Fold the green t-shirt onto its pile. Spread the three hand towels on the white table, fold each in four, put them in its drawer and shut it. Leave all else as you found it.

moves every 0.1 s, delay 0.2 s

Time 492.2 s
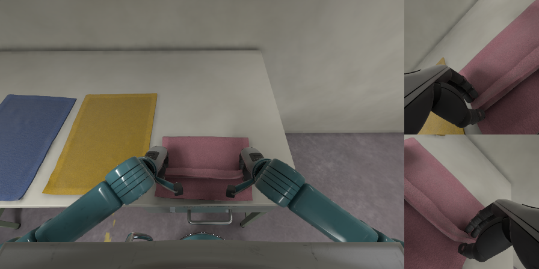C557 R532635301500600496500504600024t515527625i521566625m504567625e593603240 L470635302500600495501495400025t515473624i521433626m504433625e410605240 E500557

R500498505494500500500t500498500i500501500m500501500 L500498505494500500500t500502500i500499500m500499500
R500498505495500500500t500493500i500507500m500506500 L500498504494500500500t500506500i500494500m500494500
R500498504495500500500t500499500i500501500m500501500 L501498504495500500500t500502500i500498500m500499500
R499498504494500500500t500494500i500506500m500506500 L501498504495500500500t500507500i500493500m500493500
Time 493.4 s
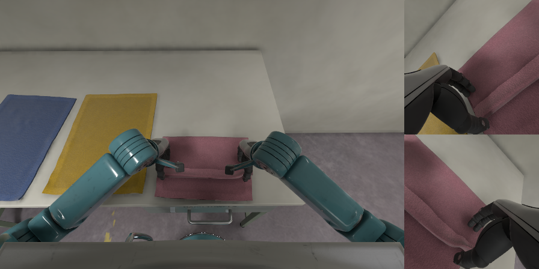C557 R531634304500598479500521598056t515511625i521582626m504582626e588604249 L470634305500598479501479402056t515488624i521418626m504418626e415605249 E500557

R500506495507500500500 L500506495508500500500
R499507495507500500500 L500507495508500500500
R499506495507500500500 L500507495507500500500
R500505496507500500500 L500506495507500500500
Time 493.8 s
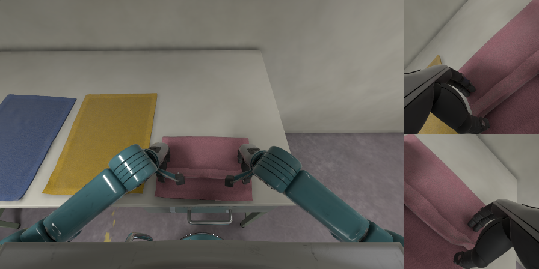C557 R531636303500599490500510599056t515511625i521582626m504582626e590604244 L470636304500600490501490400056t515489624i521418626m504418626e413605244 E500557

R500504497506500500500 L500504497507500500500
R499503498504500500500 L500502498
hold
hold
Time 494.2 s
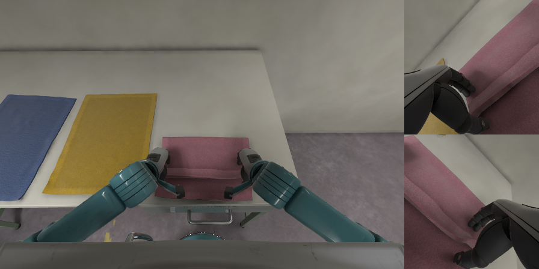C557 R531638302500600499500501600056t515511625i521582626m504583626e592604239 L470638303500600500501500400056t515489624i521418626m504417626e410605239 E500557

hold
Rt500503500i500499500m500499500 Lt501497500i500501500m500501500
Rt500508500i500496500m500498500 Lt501493500i500503500m500502500
R500500499t500504500m500496500 L500501499t500496500i500504500m500505500
Rt500508499i500495499 Lt500492499i500505499m500504499
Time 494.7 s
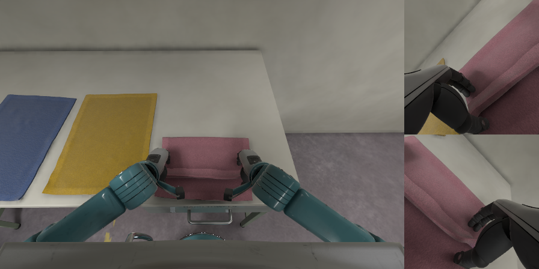C557 R531638302500600500500500600054t515513625i521582626m504582625e592604238 L470638302500600500501500400055t515487624i521418626m504418626e410605238 E500557

Rt500499500i500499500 Lt500501500i500502500m500502500
Li500501500m500501500
Rt500499500i501500500 L500500500t500499500i500502500
Rt500505499i500496499m500498499 Lt500491499i500506499m500503499
Rt500501500i500498500m500497500 Lt501484498i500510499m500505499
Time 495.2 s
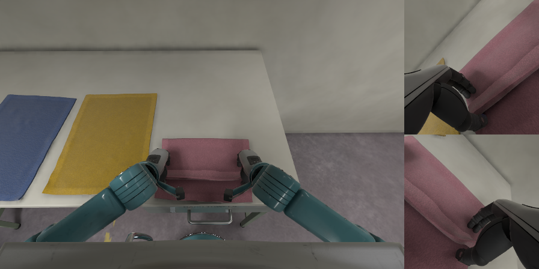C557 R531638301500600500500500600046t515517624i521578625m504579625e592604238 L470638302500600500501500400047t515483624i521422625m504421625e410605238 E500557

Rt500503500i500498500m500498500 Lt501485497i500510499m500506499
R500500499t501509499i500494500m500497500 L500500499t501487497i500509498m500506499
Rt500499500i500500501m500499500 Lt500495499i500505499m500505500
Rt500506499i500495499m500497499 Lt499501501i500501500
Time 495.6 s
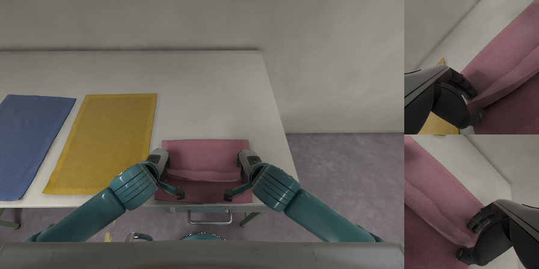C557 R531638301500600500500500600042t515519624i521576625m504577625e592604238 L470638302500600500501500400027t516470623i521430625m504426624e410605238 E500557

Rt499496501i500501500m500498500 Lt499504502i500499501
Ri500499500m500499501 Lt499504501i500498501
Rt500504499i500496499m500499500 Lt500506501i500497501m500499500
Rt501513497i500491498m500496499 Lt500508501i500495501m500498501
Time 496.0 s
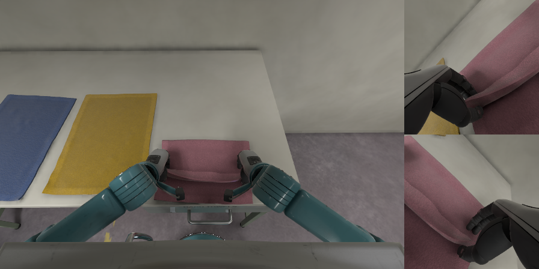C557 R531638301500600500500500600036t515523624i521573625m504574625e592604238 L470638302500600500501500400021t516468623i521434624m504431624e410605238 E500557

Rt501515497i500490498 Lt500508501m500498501
Rt501508499i500494500 Li500496501
Rt500501500i500499500m500498500
R500500499t500498501i500500501m500498500 L500500499t500497500i500501500m500501500
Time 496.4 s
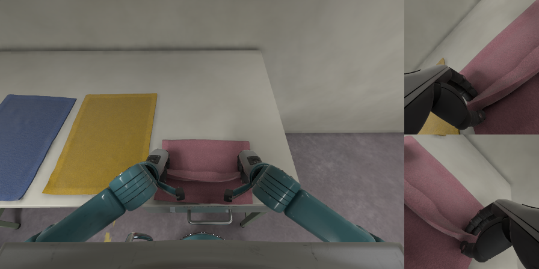C557 R531638301500600500500500600019t516534622i521564623m504571624e592604238 L470638302500600500501500400032t515476624i521430625m504429625e410605238 E500557

Rt500497501 Lt500492499i500504499m500502499
Rt500497501i500501501 Lt501488498i500507498m500504499
Rm500499501 Lt501489497i500507498m500504499
Rt499498501 Lt501486496i500510498m500506499
